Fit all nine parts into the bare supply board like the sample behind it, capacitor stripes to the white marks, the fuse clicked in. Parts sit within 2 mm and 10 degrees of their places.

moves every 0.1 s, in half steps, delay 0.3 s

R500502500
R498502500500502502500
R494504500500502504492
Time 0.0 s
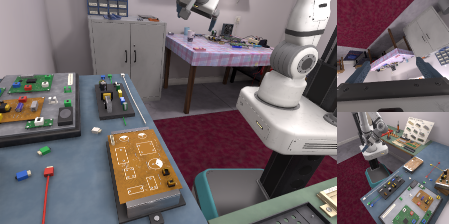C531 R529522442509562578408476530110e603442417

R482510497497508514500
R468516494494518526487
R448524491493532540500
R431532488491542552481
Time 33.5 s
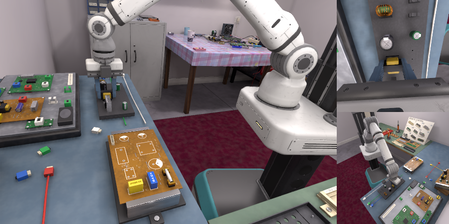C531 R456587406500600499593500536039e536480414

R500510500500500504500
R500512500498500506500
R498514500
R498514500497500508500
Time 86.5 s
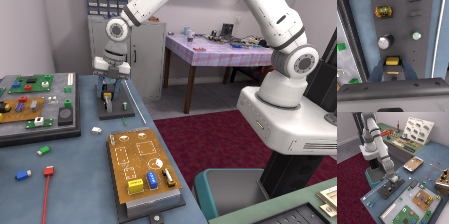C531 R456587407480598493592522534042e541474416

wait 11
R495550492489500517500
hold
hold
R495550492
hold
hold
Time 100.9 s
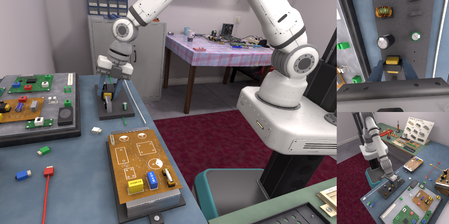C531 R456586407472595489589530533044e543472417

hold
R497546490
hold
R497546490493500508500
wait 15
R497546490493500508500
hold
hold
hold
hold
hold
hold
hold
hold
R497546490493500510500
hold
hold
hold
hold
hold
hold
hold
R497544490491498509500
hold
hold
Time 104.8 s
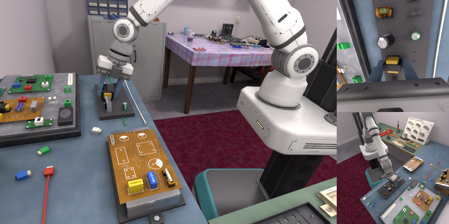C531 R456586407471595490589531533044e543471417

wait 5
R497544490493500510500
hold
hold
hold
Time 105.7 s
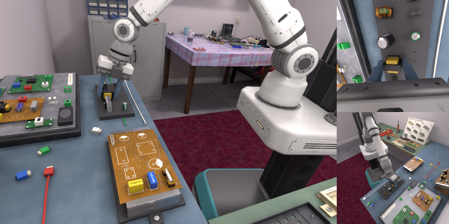C531 R456586407471595489589531533044e543471417

hold
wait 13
R497546490493498508500
hold
hold
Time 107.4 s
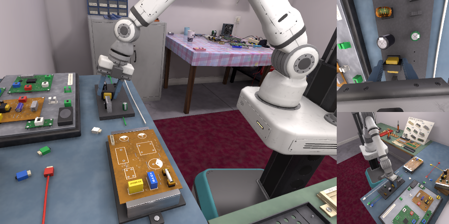C531 R456586407470595489589532533044e544471417

hold
hold
hold
R497544490493500508500
hold
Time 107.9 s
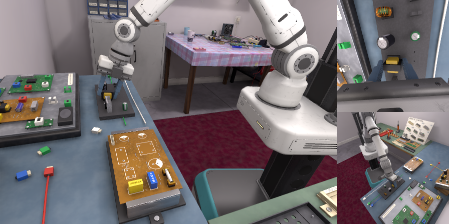C531 R456586407470595489589533533044e544471417

hold
hold
hold
R497544490493500508500
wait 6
R497544490493500508500
hold
hold
hold
hold
hold
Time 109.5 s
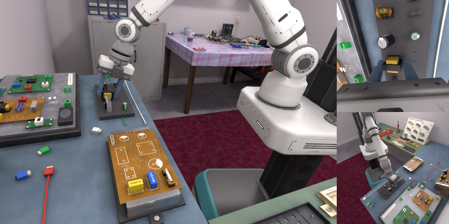C531 R456586407469594488588534532044e544471417

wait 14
R497544490493498508500
hold
hold
hold
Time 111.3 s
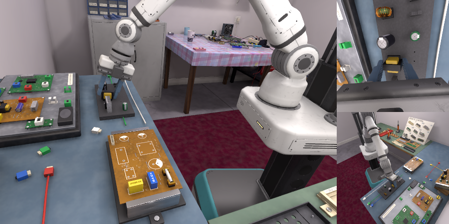C531 R456585407468594488588534532044e544470417

hold
hold
R497544490493500510500
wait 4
R497544490493498510500
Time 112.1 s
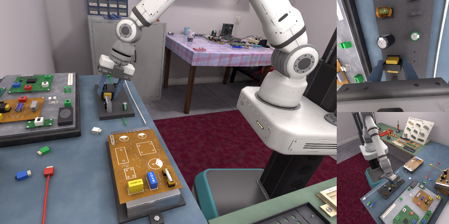C531 R456585407468594488588535532044e544470417

hold
hold
R497544490495500510500
hold
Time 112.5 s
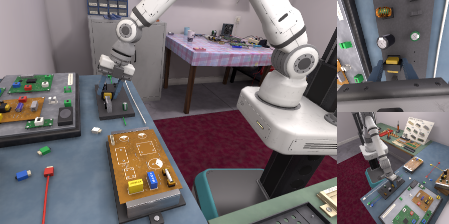C531 R456585407467594487588535532044e544470417

hold
hold
hold
hold
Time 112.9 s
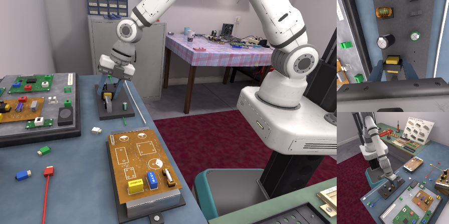C531 R456585407467594488588535532044e544470417

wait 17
R497544490493498510500
hold
hold
hold
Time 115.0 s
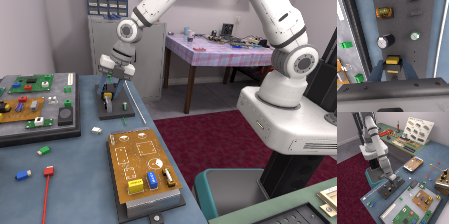C531 R456585407466593488588536532044e544470417

hold
hold
hold
R497544490
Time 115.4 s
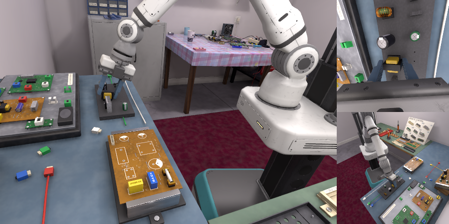C531 R456585407466593487587537532044e545470418

hold
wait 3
R497542490
hold
hold
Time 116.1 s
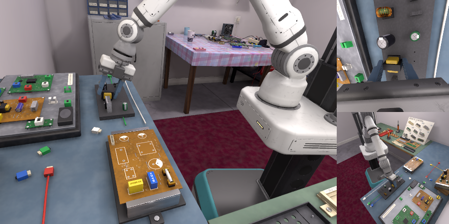C531 R456585407466593487587537532044e545470418

R497542490493500508500
hold
hold
hold
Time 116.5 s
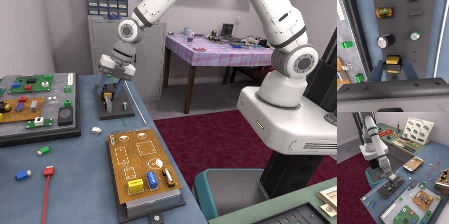C531 R456585407466593487587537532044e545470418

hold
hold
hold
hold
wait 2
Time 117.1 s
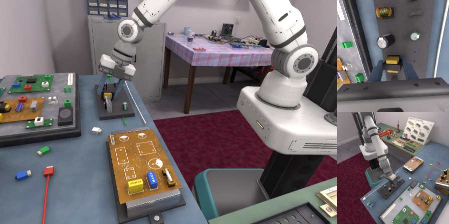C531 R456585407465593487587537532044e545470418

hold
hold
hold
R497542490493498508500
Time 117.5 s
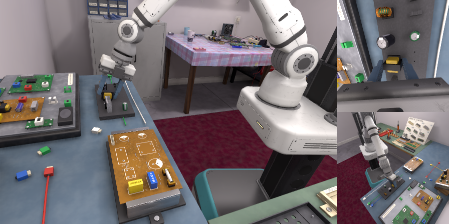C531 R456585407465593487587537532044e545470418

hold
R497542490495500508500
hold
hold
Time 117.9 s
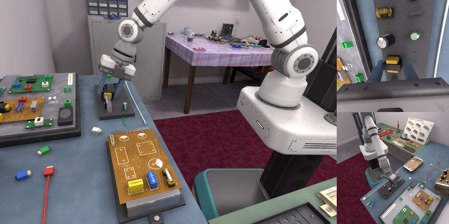C531 R456585407465593486587537532044e545470418

hold
hold
hold
R497536492
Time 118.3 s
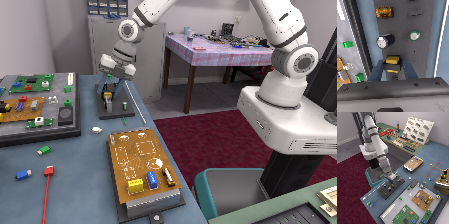C531 R456585407465593486587538532044e545470418

R498530494498500504500
R498522494498500502500
R500516496
R500510498500500500500
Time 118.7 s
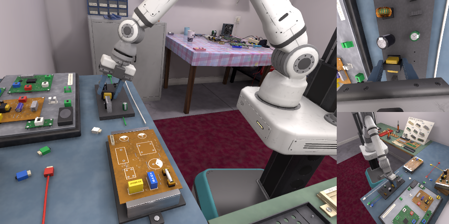C531 R456585407465593486587538532044e545469418

R500508498500500500510
R500504500500500500505
R500500500
R504502502
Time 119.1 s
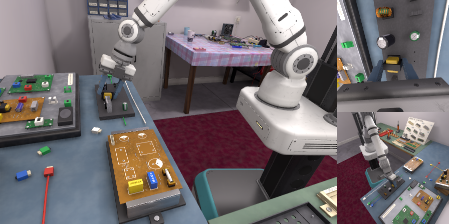C531 R456585407465593487587538532045e546469418

R502500500
R500502500500500494500
R500504500503500488500
R500508500507498482500
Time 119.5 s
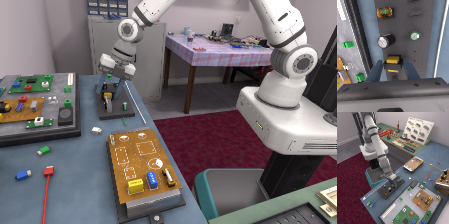C531 R456585407465593487587537532050e546469418

R502510500510498477500
R502512500510500475500
R502514500510500477500
R502512500509500483500
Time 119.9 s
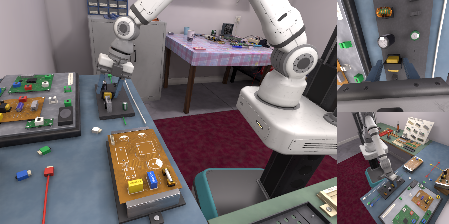C531 R456585407472595489589530533050e544470417

R502510502505500488500
hold
hold
hold
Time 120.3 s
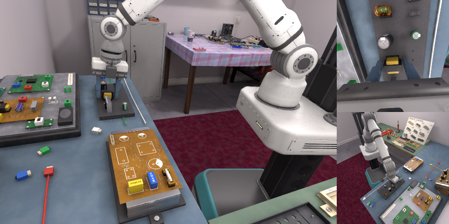C531 R456587407488599495593513535050e539476415

R500502500500500500460
R500502500500500500460
R500502500500500500460
R500502500500500500460
R500502500500500500490
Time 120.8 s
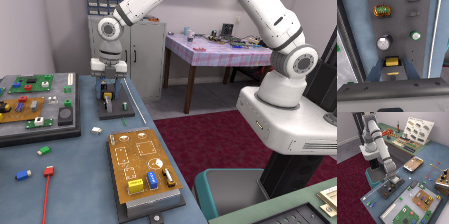C531 R456587407491599496593510535050e538477415

R500502500500500500490
R500504500500500500490
R500508498
R500512498500500502500
R500516498500500504500
R498522498498500506500
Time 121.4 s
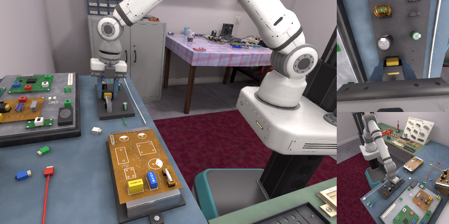C531 R456587407491599496593510535039e538477415

R498528498497500508500
R498532496497500508500
R496538496497500508500
R496540496497500508500
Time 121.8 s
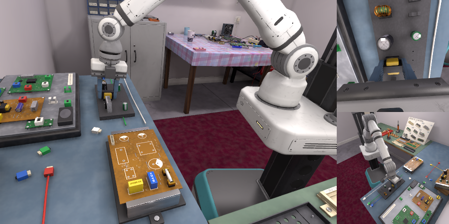C531 R456587407489599495593512535040e538477415

R496542496497500508500
hold
hold
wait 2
R496542496495500510500
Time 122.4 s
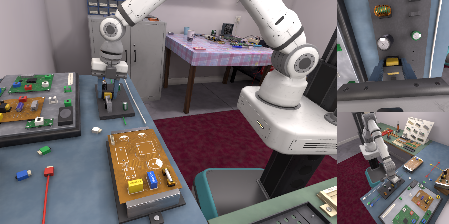C531 R456587407488599495593513535040e538477415

hold
hold
hold
hold
hold
R496542496495500512500
hold
hold
hold
R496542496493500512500
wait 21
R496542496493500512500
hold
hold
hold
R496542496493500514500
hold
hold
hold
hold
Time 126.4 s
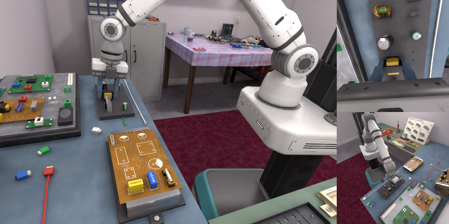C531 R456587407487599495593514534040e539476415

hold
R496542496495500514500
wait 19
R496542496493500514500
hold
hold
hold
hold
hold
hold
hold
hold
R494542496495500514500
hold
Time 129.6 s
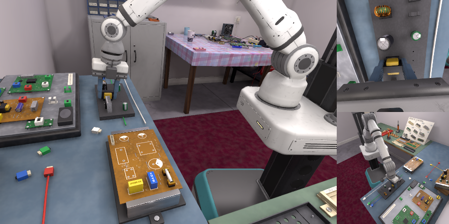C531 R456587407486599495593515534040e539476415

hold
hold
hold
hold
hold
hold
hold
hold
hold
hold
hold
hold
hold
hold
hold
R494542496495500514500
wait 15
R494540496
R494540496495500514500
hold
hold
hold
hold
hold
hold
R494540496495502514500
hold
hold
hold
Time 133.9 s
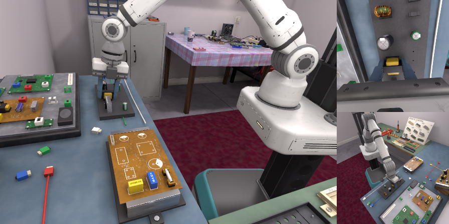C531 R456587407485599496593515534040e539476415

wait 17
R494540496495500514500
hold
hold
hold
hold
hold
R494542496493500514500
hold
hold
hold
R494542494493500516500
hold
hold
hold
hold
hold
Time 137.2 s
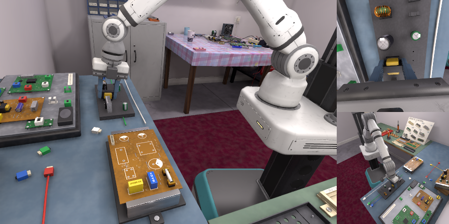C531 R456587407484599495593516534040e540475415

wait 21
R494540494
hold
hold
hold
hold
hold
hold
hold
R494540494493500516500
hold
hold
hold
hold
hold
hold
hold
hold
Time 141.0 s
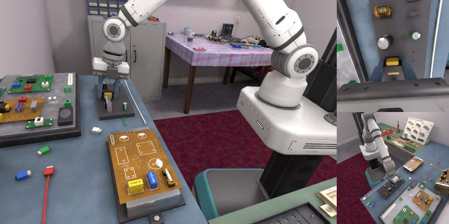C531 R456587407483599495593517534040e540475415

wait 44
R494540494491500515500
hold
hold
hold
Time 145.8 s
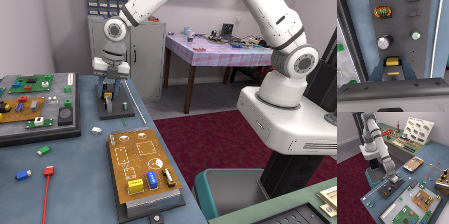C531 R456587407483598495592518534040e540475415

hold
hold
hold
hold
hold
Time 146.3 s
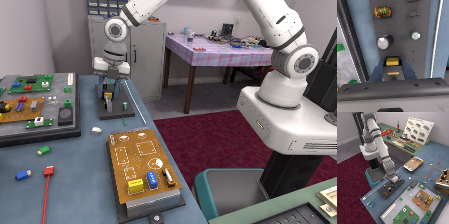C531 R456587407481598495592519534040e540474415

hold
hold
hold
hold
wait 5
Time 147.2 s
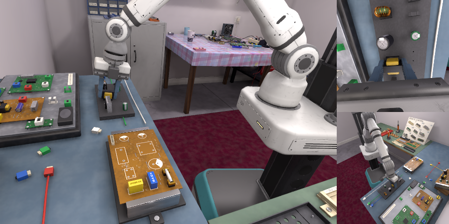C531 R456587407480598494592520534040e541474416

hold
hold
hold
hold
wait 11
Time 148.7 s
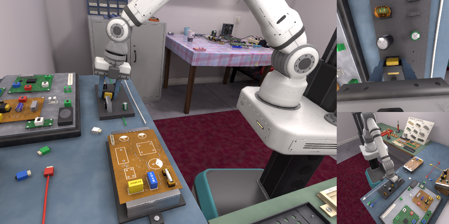C531 R456587407480598494592521534040e541474416

R492542493493500510500
hold
hold
R492542493493500512500
hold
hold
R492542493493500512500
hold
R492542493493500514500
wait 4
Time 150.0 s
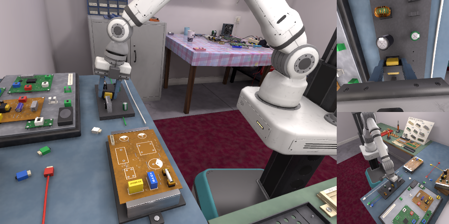C531 R456587407479597493592522534040e541473416

hold
R492542493493500514500
hold
hold
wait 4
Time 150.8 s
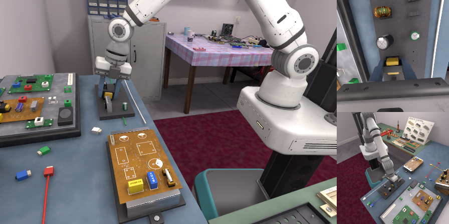C531 R456586407477597493591524533040e542473416

hold
hold
R492542493493500512500
hold
hold
R492542493493500512500
hold
hold
R492542493493500512500
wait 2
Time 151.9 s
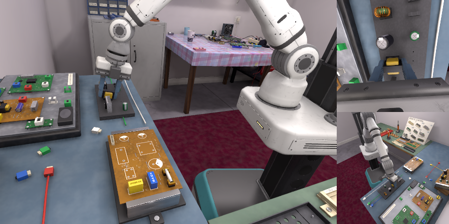C531 R456586407476597493591525533040e542473416

R492542493493500512500
hold
hold
R492542493493500512500
hold
R492542493493500514500
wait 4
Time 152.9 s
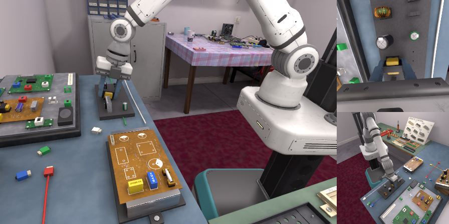C531 R456586407475597493591526533040e542472416

R492542493493498514500
hold
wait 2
R492542493493500514500
hold
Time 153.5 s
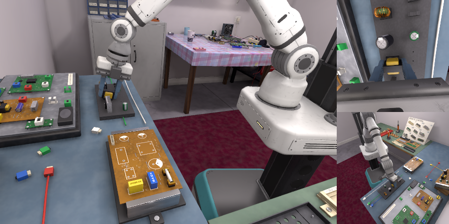C531 R456586407475596492591526533040e542472416

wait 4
R492542493493498514500
hold
hold
hold
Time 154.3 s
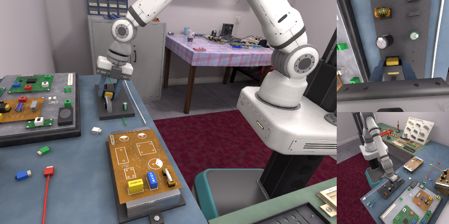C531 R456586407474596492590527533040e543472416

hold
R492542493493500514500
hold
hold
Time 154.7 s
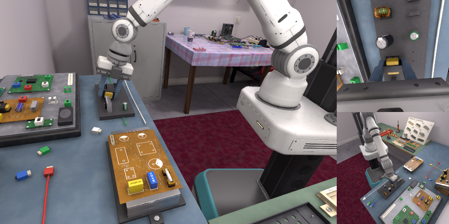C531 R456586407473596492590528533040e543472416

hold
hold
hold
hold
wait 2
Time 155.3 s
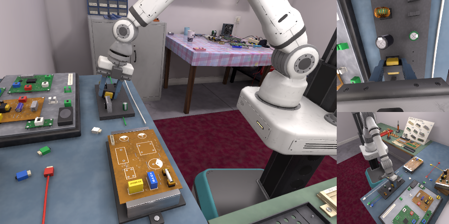C531 R456586407472596492590529533040e543471416

hold
R492542493491500511500
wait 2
R492540493493500514500
hold
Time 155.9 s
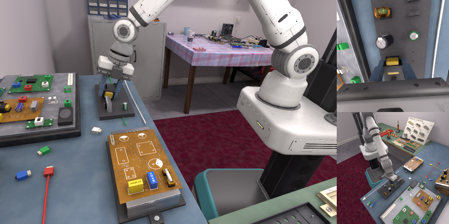C531 R456586407472596491590529533040e543471417

hold
hold
hold
R493540492491498511500
hold
